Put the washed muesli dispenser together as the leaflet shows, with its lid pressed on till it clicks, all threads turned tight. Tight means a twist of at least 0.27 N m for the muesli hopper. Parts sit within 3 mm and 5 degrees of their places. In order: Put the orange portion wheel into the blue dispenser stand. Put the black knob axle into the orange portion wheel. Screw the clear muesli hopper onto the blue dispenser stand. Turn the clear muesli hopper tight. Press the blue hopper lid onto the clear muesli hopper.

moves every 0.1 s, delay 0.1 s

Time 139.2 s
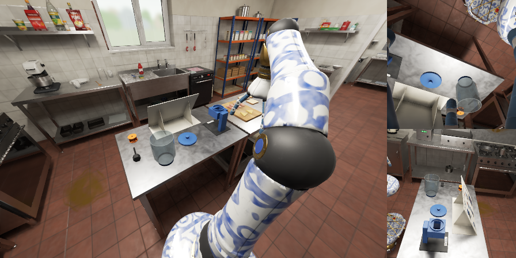C537 R557566354499600499413499450142t500418647i571541647m429541647e537537284

hold
B503499501
B509495502
B518490504
B527486506
B533482508
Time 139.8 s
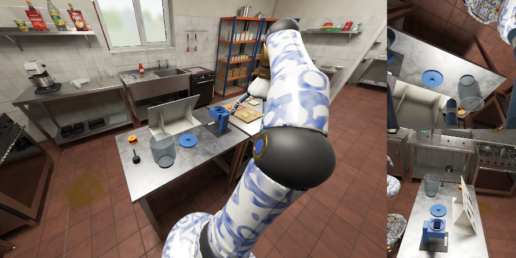C537 R557566354499600500413499450142t500418647i571541647m429541647e536537284

B539480510
B542478510
B542478510
B541478510
B538480509
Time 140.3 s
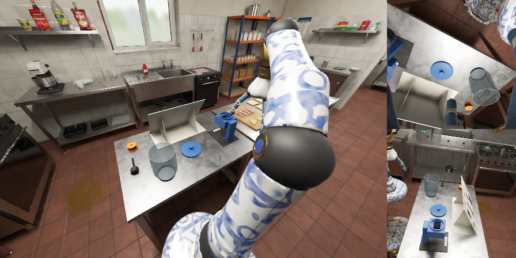C537 R557566354499600499413499450142t500418647i571541647m429541647e537537281

B533483508
B527486506
B517491504
B508496502
hold
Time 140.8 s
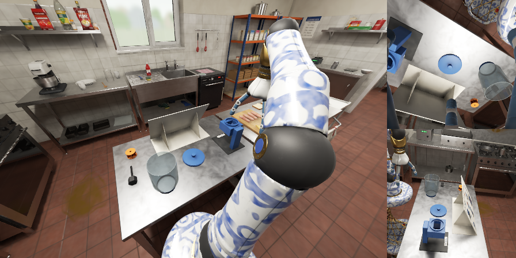C538 R557567354499600499413499450142t500418647i571541647m429541647e537537283

hold
hold
R492503503501503500500t500504500i496498500m504498500
R482508507503507501500t500510500i492495500m508495500
R468513512506511502500t500512500i490494500m510494500
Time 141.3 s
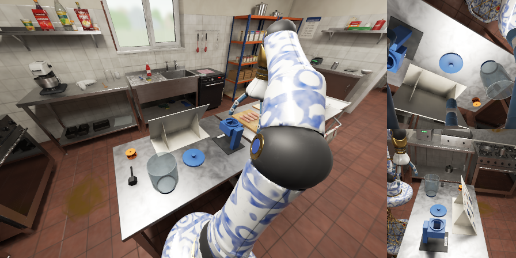C537 R553568356499600501411500455137t500423647i566538647m434538647e533536283

R457518517508515502500t500510500i491495500m509495500
R449521521509519502500t500507500i491495500m509495500
R446523523510521503500t500505500i491495500m509495500
R446523522511520503500t500505500i491495500m509495500e436513498
R446522521511520503500t500506500i491495500m509495500e441516496
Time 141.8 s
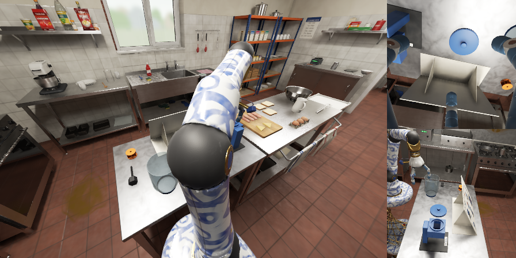C537 R530579366498599516401500485109t500435647i553531647m447531647e503537283

R443523522511521504500t500507500i491495500m509495500e447519494
R444523522511520504500t500508500i491494500m509494500e452521493
R444524522511520505500t500508500i490494500m510494500e455524493
R443524522511520506500t500508500i490494500m510494500e458526493
R444524520511519508500t500508500i490495500m510495500e461527492
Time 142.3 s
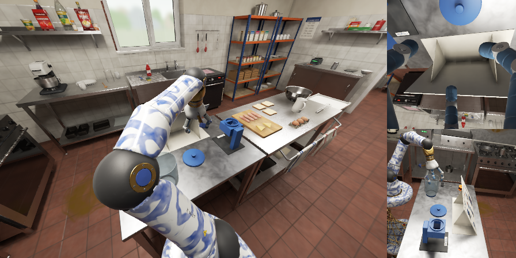C537 R499592378502594535403493524080t500447647i540523647m460523647e474547281

R444525517512518509500t500508500i495497500m505497500e463530490
R444527512512517509500t500511500i496498500m504498500e464533485
R443530506511517510500t500505499i498499499m502499499e466536480
R444532499511517512500t500507498i489494497m511494497e468538475
R444533495512517512500t500503500i499499500m501499500e471542471
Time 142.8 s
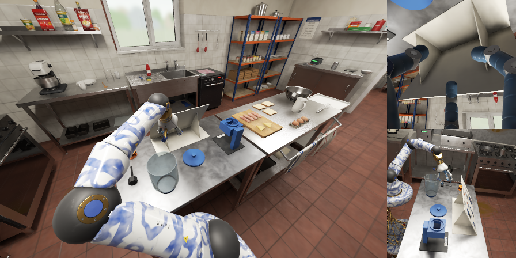C537 R469607386503585553420470552060t500459647i531518647m469518647e454565275

R444533494512516512500t500504500i496498499m504498499e474545471
R444534494511515513500t500502501i504502501m496502501e479545474
R445534494511514515500e490529474
R445534493511513515500e498516475
R445533493511513516500e498515480
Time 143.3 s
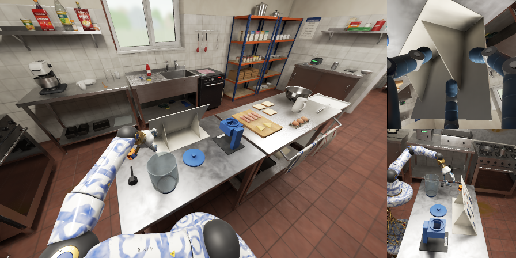C537 R437627383503571570452439563054t500464647i530517646m470517646e441589259

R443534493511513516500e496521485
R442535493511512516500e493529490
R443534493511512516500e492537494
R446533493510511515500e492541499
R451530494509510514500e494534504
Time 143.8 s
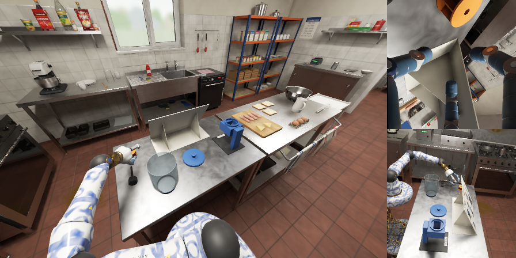C537 R407645380504556583489418556055t500464647i531517646m469518647e437607255

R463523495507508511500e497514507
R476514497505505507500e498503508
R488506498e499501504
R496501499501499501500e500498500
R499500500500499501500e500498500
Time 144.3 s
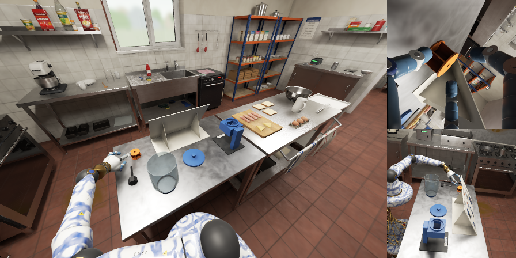C537 R396652379506550586503413550055t500464647i531517646m469518647e436612258

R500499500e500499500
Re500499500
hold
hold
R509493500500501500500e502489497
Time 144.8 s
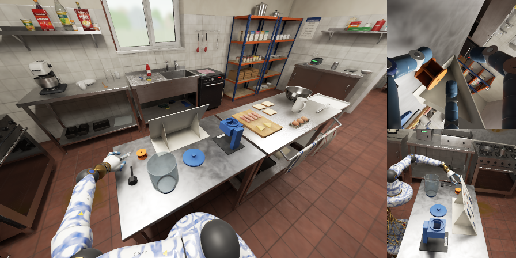C537 R395652379505550586503414550055t500464647i531517646m469518647e436611258

R520486500500502500500e504478494
R532488500500502500500e506472492
R540496500500503500500e507477489
R535505499500503500500e504490492
R525511500e502498494
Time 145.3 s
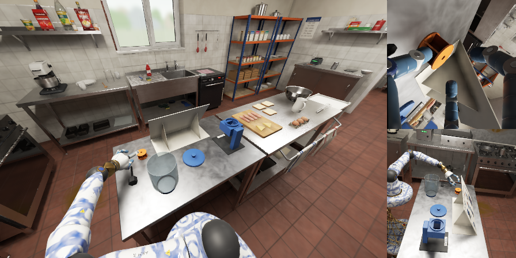C537 R412649379508550586505413550055t500464647i531517646m469518647e439600253

R513509500500502499500
hold
hold
hold
R501504505t500503500i498499500m502499500
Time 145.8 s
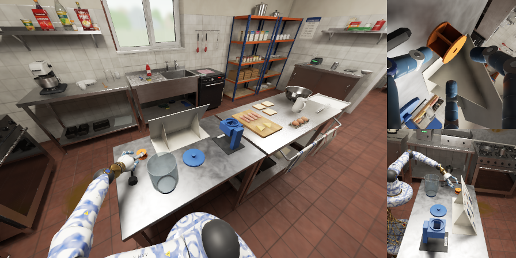C537 R415651379510550586505413550055t500464647i531517646m469518647e439601252

R501508511t500505500i496498500m504498500
R501509515t500505500i496498500
R502508517t500505500i496498500m504498500
R502506515t500505500i496498500m504498500
R502503511t500505500i496498500m504498500
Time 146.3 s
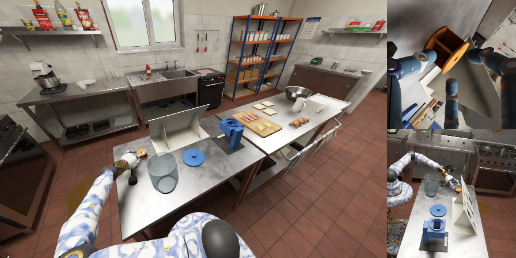C537 R416655386511550586506413550044t500470647i526515646m474515646e437603258

R501501505t500505500i496498500m504498500
Rt500505500i496498500m504497500
R500500500t500505500i496498500m504497500
Rt500505500i496497500m504497500
Rt500505500i496497500m504498500
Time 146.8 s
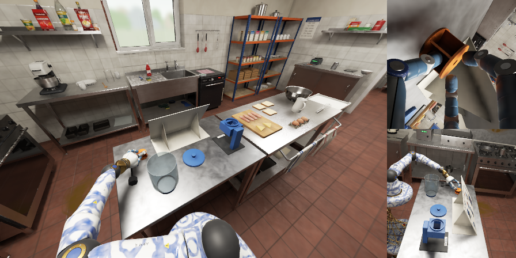C537 R416656388510550586505413550030t500478647i520512647m480512647e437604261

Rt500505500i496497500m504498500
Rt500505500i496498500m504498500
Rt500505500i496498500m504498500
Rt500505500i496498500m504498500
Rt500505500i496497500m504498500
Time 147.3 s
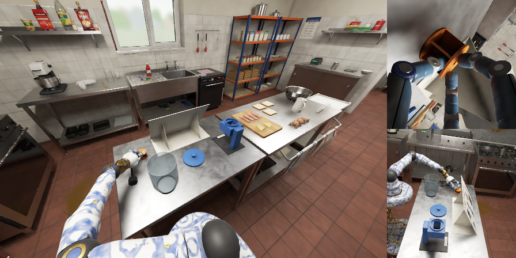C537 R416656388510550586505413550016t500486647i515509647m485509647e437604261

Rt500501500i495497500m504497500
Ri495496499m505497499
Ri494496499m505496499
Ri494495499m505496499
Rm505496500
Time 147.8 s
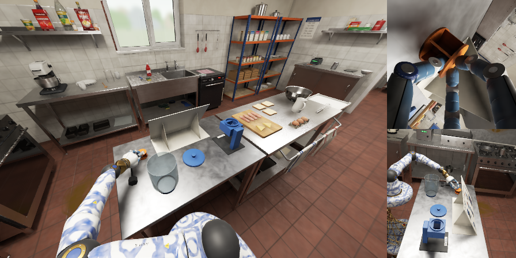C537 R416656388510550586505413549009t500486648i509507648m490507647e437604261

Ri494495499m505496499
Rt500503499i497496499
Rt500512494i487490491m512491491
Rt500521488i477484480m523484481
R500496500t500527482i470479471m529480472e500494501
R500488500t500526483i471480473m528481474e500485501
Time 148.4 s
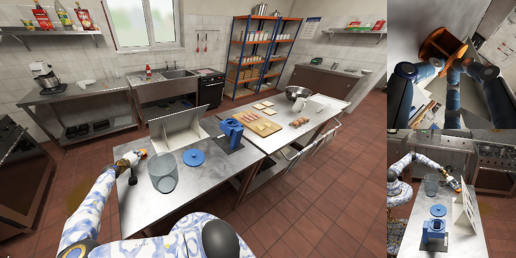C537 R416656388510549586505413549003t500488647i505506646m495506646e437604260

R500481500t500525484i472481474e500478501
R501478500e500477501
R501480500e500479501
R500487500e500486501
hold
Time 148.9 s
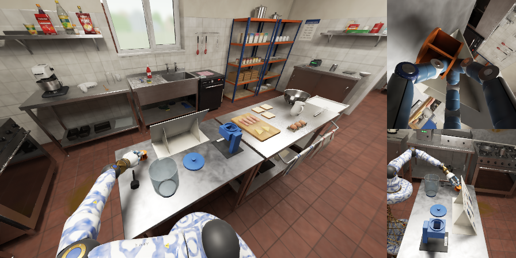C537 R416656388510550586505413550000t500490645i504505646m494506646e437604261

hold
R502491497
R506480494
R510467490
R512457487
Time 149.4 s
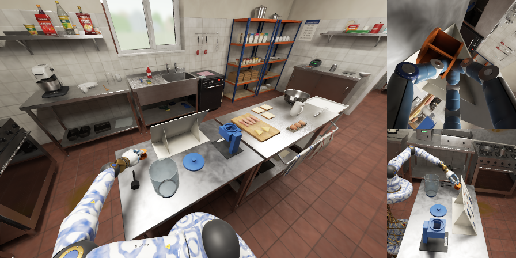C537 R418650386510550586505413550000t500490645i504505646m494506646e438600259

R513452486
R513454486t500523486
R510464489
R507475493
R503487497
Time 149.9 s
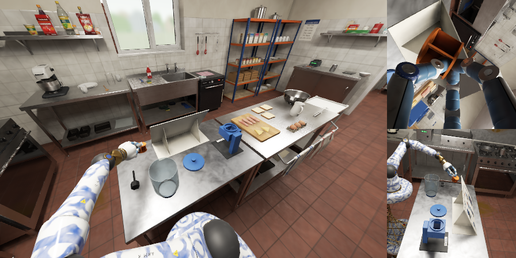C537 R424627379510550586505414550000t500491645i504505646m494506646e446583250

hold
hold
hold
B500498500
B500491500
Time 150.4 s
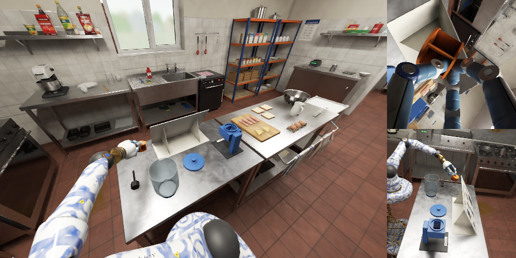C537 R425626379510550586505413550000t500491645i504505646m494506646e447583250

B500481500
B500472500
B500464501
B500456501
B499449500
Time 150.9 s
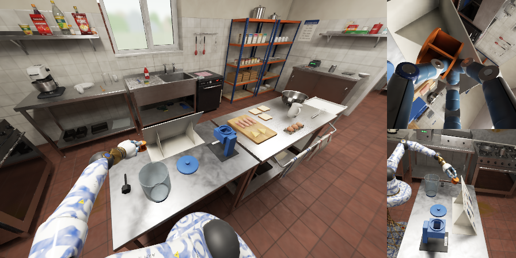C537 R425626379510550586505413550000t500491645i504505646m494506646e445583249

B499445500
B500442501
B500441501
B499441501
B499443501
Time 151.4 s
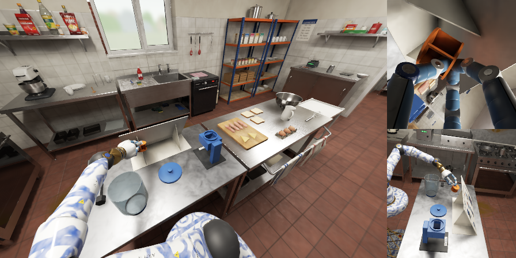C537 R425626379510550586505413550000t500491645i504505646m494506646e443583248

B500448500
B500453500
B500460500
B499468501
B499477501
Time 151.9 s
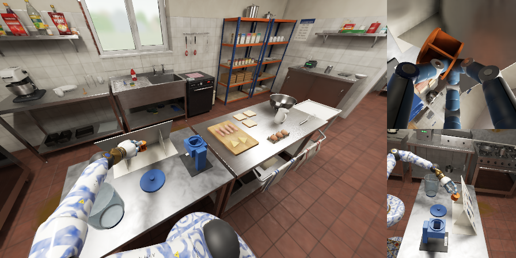C537 R424626379510550586506414550000t500491645i504505646m494506646e444583249

B500487500
hold
hold
hold
hold
